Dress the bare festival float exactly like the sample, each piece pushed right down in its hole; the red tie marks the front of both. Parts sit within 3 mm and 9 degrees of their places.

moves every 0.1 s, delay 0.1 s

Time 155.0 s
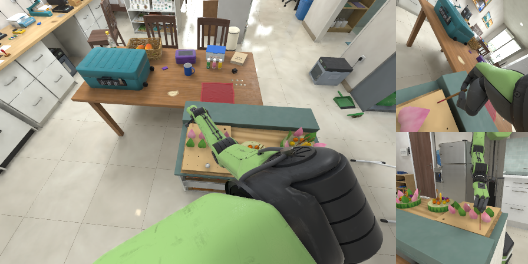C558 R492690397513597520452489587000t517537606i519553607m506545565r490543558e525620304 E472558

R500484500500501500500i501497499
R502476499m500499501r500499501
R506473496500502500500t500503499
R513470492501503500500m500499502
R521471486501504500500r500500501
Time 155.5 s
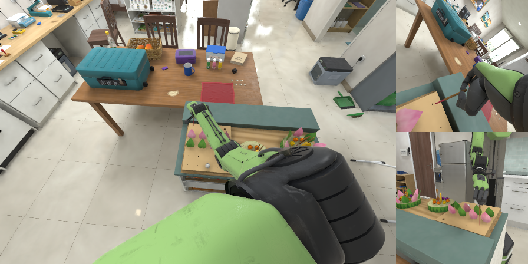C558 R494679396513597520454488588000t518536606i520553608m506544566r490542558e528622301 E472558

R528476481502504499500i500498499
R532482479502504498500t501502499m500500501r500500501
R533487477502503498500
R534489477503503498500
R535493476503503498500r500500501
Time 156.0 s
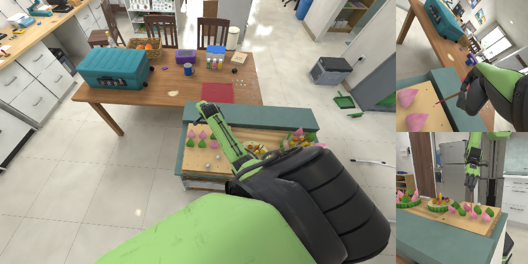C558 R509669386516596523459486590000t518536606i519553608m506544567r490542560e544628290 E472558

R536494476503502498500
R536496476503501498500
R536497475503500498500
R535499475503499497500
R535499475503497497500
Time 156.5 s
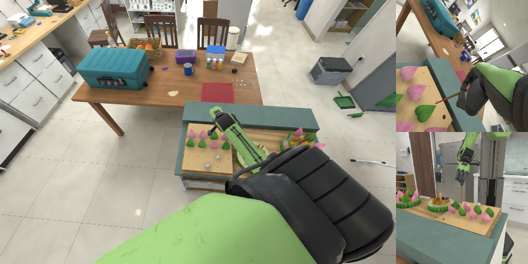C558 R527666373520594528461482590000t518536606i519553608m506544567r490542560e565626278 E472558

R535500475503495497500
R536501475503492496500
R536502475502489495500
R536502476500487494500
R535503477499485494500
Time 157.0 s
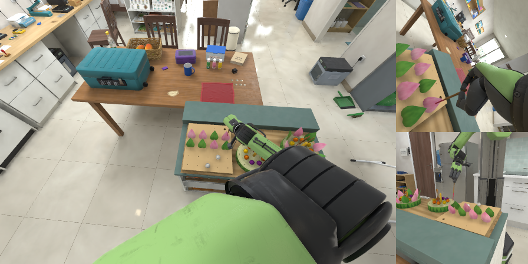C558 R544666362522591535449480584000t518536606i519553608m506544567r490542560e591612269 E472558

R532504480497483495500
R529505482496482495500
R528505485495482495500
R529506487493482496500
R531507488491484498500
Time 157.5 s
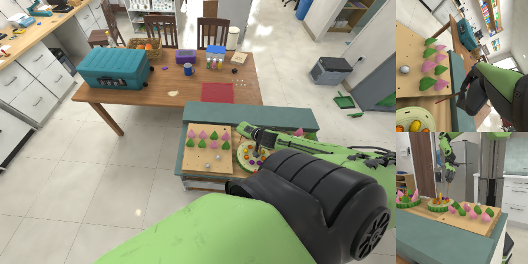C558 R562669352520591537423491563000t518536606i519553608m506544567r490542560e610586274 E472558

R535511489491489501500
R537514489492496503500
R535518490495505506500
R529519491497512507500
R520519493499514507500
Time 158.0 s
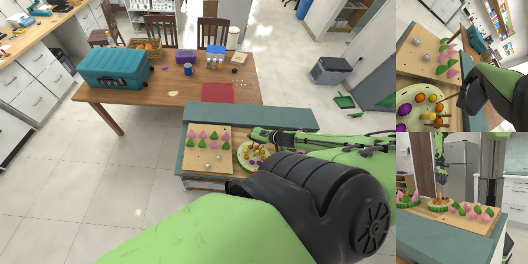C558 R579676346512596526419494558000t518536606i519553608m506544567r490542560e613574280 E472558

R512516496500513505500
R505510499500508503500
hold
hold
hold
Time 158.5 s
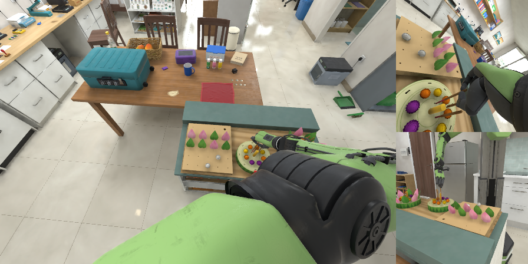C558 R584681345509597524428489569000t518536606i519553608m506544567r490542560e612582272 E472558

R499501500500501500500
R499502501500502500500
R498502501500503500500
R498502501500503500500
R499502501500503500500
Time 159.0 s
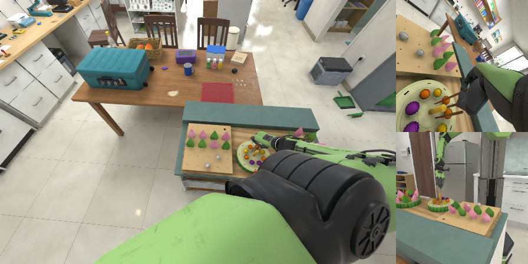C558 R583682345510596524431489571000t518536606i519553608m506544567r490542560e612583272 E472558

R499503500500503500500
hold
R500501500500501500500
hold
hold
hold
